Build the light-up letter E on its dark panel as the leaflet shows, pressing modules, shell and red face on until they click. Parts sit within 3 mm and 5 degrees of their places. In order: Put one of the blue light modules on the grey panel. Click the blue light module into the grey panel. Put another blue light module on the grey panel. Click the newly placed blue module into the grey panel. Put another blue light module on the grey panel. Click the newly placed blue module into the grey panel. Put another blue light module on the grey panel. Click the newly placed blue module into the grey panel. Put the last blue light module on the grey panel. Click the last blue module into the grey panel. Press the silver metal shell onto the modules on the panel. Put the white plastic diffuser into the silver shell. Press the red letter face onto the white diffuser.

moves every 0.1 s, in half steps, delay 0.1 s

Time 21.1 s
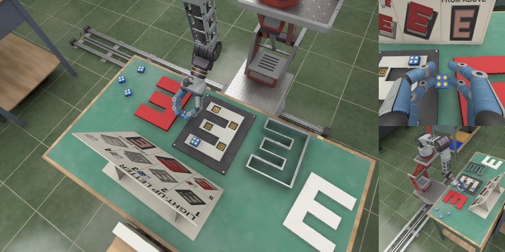C562 R487683359461563433414500551023t518481647i518520647m482521647r482479647e507549396

R579500427
R579500427500502500500r500508497
R577500429
R577500429m500491497r500509497
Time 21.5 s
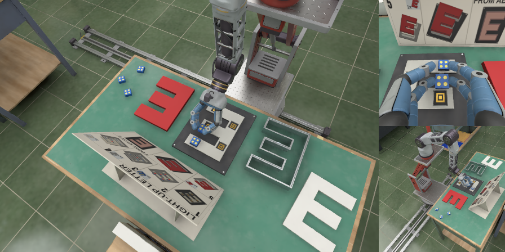C562 R504683343460563434415500552023t518481647i518520647m482521647r482479647e527549381

R568504437
R553506448
R531506472
Rm500490497r500509497
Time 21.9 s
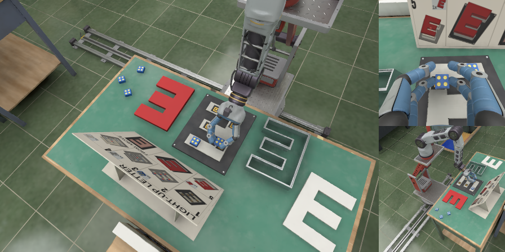C562 R516684332460563434415500552023t518481647i518520647m482521647r482479647e541550373

R500500500r500510497
hold
hold
Rm500489497
hold
Rr500511497
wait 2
R503506497500502500500m500488496
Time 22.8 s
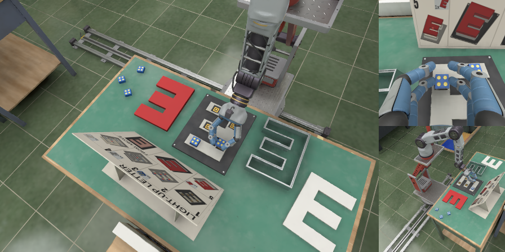C562 R516684332460563434415500552023t518481647i518520647m482521647r482479647e541550373

R504512495r500512497
R504514498
R501512498m500488496
R501512498
